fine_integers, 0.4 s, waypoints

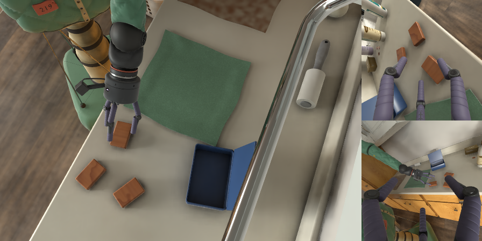R 516 -247 296, 35 92 -18, 93 -34 10, 102. L 628 37 61, 56 -44 -70, -81 -47 -36, 72. Camera 916 115 802, -32 11 -94, 36 93 -2
51561,-24673,29596,-15953,-12181,-14230,10194,62782,3730,6068,23595,-15934,11897,7175

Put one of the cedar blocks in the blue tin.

51581,-24667,29587,-15953,-12196,-14235,10197,62779,3791,3200,23581,-15957,11998,7177
